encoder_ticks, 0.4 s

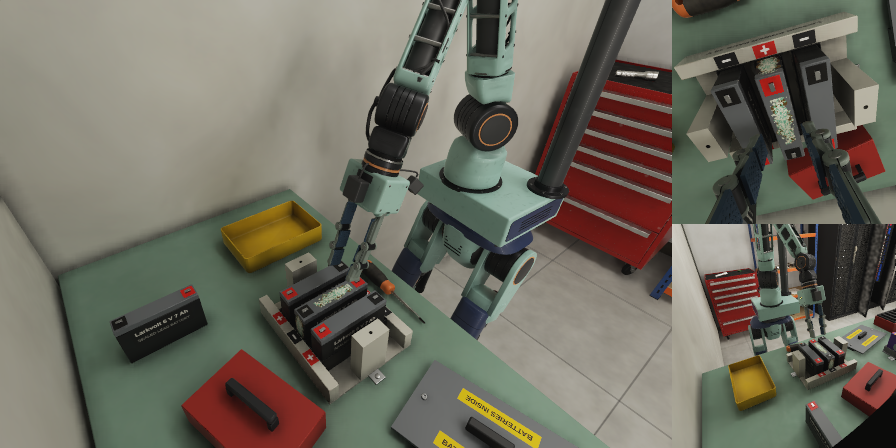R joints 26 9 41 132 -26 22 32, 458 79 169, 37 2 -93, -7 100 0, 42. Torso joints 402. Base. Camera 747 485 636, -44 -66 -61, -83 55 0
2349,2148,2519,3552,1748,2293,2415,42,402,0,0,2048

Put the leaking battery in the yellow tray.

2320,2195,2494,3550,1632,2273,2522,42,403,0,0,2048
